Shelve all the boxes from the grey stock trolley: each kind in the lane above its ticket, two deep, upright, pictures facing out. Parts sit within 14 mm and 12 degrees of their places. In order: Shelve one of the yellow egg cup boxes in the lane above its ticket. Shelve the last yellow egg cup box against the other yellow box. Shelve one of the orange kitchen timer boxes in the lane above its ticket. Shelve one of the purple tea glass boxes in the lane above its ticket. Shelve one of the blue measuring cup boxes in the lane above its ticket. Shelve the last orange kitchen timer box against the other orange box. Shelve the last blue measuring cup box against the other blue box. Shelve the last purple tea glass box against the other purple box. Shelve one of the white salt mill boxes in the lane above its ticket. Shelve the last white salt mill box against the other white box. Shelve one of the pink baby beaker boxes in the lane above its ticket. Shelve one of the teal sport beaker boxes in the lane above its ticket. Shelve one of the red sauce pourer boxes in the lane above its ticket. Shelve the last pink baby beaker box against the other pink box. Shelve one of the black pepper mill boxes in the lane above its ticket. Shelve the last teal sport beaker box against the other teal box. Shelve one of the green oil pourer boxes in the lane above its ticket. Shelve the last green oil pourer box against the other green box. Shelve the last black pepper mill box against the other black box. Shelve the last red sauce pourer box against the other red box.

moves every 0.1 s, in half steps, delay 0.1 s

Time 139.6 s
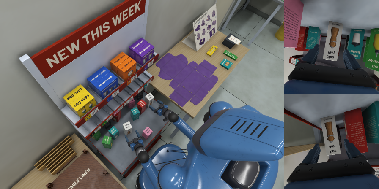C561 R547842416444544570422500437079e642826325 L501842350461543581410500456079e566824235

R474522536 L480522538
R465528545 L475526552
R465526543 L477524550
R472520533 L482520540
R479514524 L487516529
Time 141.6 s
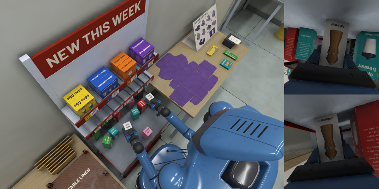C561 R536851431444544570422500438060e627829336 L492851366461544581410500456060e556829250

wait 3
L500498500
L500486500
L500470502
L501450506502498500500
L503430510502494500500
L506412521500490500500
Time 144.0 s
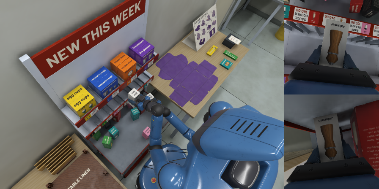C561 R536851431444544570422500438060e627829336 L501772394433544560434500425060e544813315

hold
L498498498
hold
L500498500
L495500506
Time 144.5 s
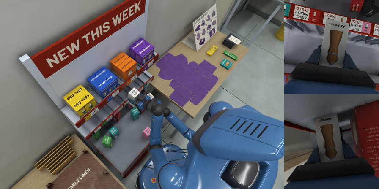C561 R536851431444544570422500438060e627829336 L501772395433544560434500425060e544812316

L484500516
L467498529
L451500543
L441500550
L440500552
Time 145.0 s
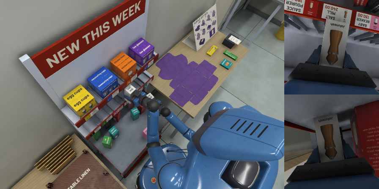C561 R536851431444544570422500438060e627829336 L492772402433544560434500425060e540810319

L442500552
L445504551
L451508543
L460508534
L471510529
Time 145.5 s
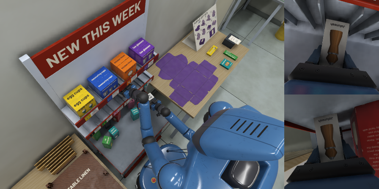C561 R536851431444544570422500438060e627829336 L477774416433544559434500425060e532803325

L478512522
L484512514
L493514507
L498514502
L500510500
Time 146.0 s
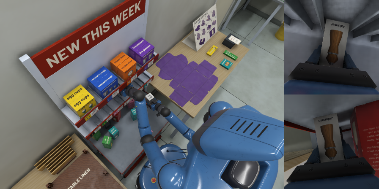C561 R536851431444544570422500438060e627829336 L472777420433544560434500425060e530801326

L500506500500500502514
hold
hold
hold
hold
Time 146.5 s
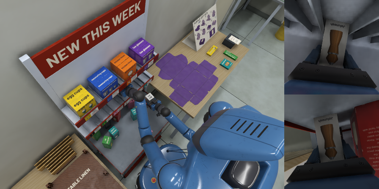C561 R536851431444544570422500438060e627829336 L472779420433544560434500425074e530802325

L500502500
hold
hold
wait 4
L505496494
L513490487
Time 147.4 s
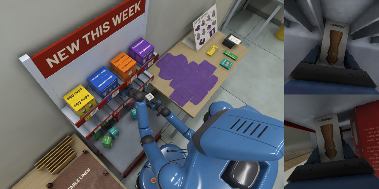C561 R536851431444544570422500438060e627829336 L472779420433544560434500425074e530802325

L524484478
L535478471
L544472462
L551468455
R500492500 L551480449498508500500
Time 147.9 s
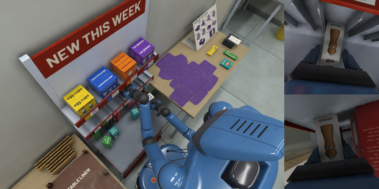C561 R536851431444544570422500438060e627829336 L480774414433543560434500425074e533805323

R500480500 L548504449496522500500
R505462494 L544536444496536500500
R516452484 L543564436496548500500
R528446463 L543580432496556500505
R540444440 L543586432496558500500
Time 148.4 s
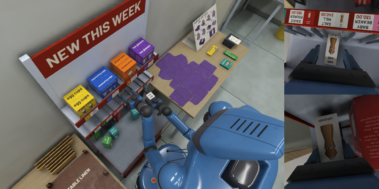C561 R537844430444545570422500438060e629829335 L493779398450545574417498445074e536816309

R538442427502498502500 L543590432494558499500
R524440424502496502500 L543592432494560499500
R497434429500496500500 L541592430494560499500
R468428436500494500500 L541590430494560497500
R447422446500492500500 L542590428494562497500
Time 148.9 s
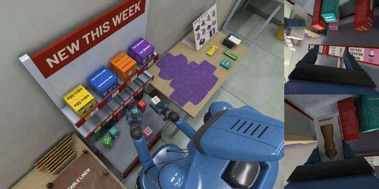C561 R544828411442544569423500436060e641826329 L505804379496550587400496498079e539828278

R434420459500492500500 L542588424494562499500
R427418468500492500500 L544588420494560499500
R424418474500492500500 L547586418494558499500
R424416480500494502500 L542580422496552500500
R425416484500494502500 L535572429496542500500
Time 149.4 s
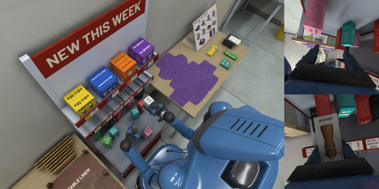C561 R526806400438544565428500431060e622830342 L518828358543553573415498552079e545830266

R427414486500492500500 L528558443496526500500
R431410487500492500500 L518538464496512500500
R439412488500494500500 L510522481
R451420491502494500500
R465436492
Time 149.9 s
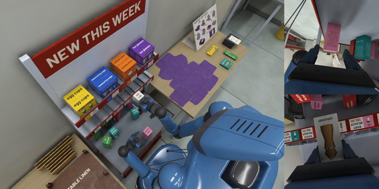C561 R507782396434544561432500426060e587823351 L524841345558554560428500570079e550830261

R479456494
R488476497
R496490500
hold
hold
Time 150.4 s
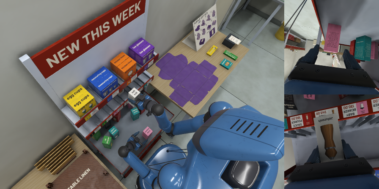C561 R501772395433544560434501425060e575817352 L524841345558555560428500569079e550830261

hold
hold
R491500507 L509508507
R478500520 L520518518
R462500534 L533528530
R451500545 L538536538
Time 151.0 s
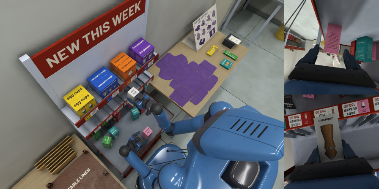C561 R499772397433544560434500425060e574817353 L526843347558555560428500569079e551830261

R449500545 L536534538
R454500541 L531528531
R462502534 L524522525
R471506525 L518516518
R482514516 L513510511
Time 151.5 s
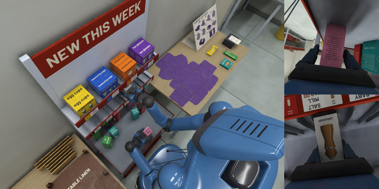C561 R486773408433544560434500425060e569812359 L535852356558555560428500570079e551830259

R491520509 L507504507502500500479
R498520502 L504502504
R500516498
R500512498
R500508498498500500514
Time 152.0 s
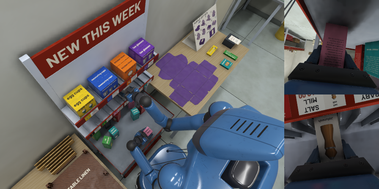C561 R483778411433544560434500425060e571813359 L537853358558554560428500570060e551830259

hold
R502502500500500500500 L500500500500500500497
hold
hold
R500500500
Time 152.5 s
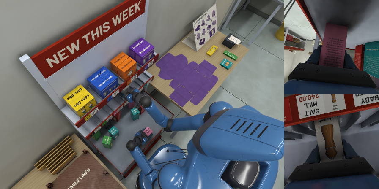C561 R483779411433544560434500425072e571814359 L537853358558554560428500569060e551830259

L502496500
L502484500
L498470500500496500500
L490468503500482500500
L481474508500466500500
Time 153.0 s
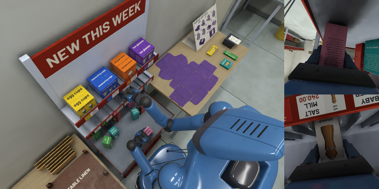C561 R483779411433544560434500425074e572814359 L537850358557555561427500569060e551830259

L469484511500450500500
R502498498 L458492514500438500500
R509492491 L452498513500434500500
R518486482 L451500511500432500500
R531480473 L451502509500434500500
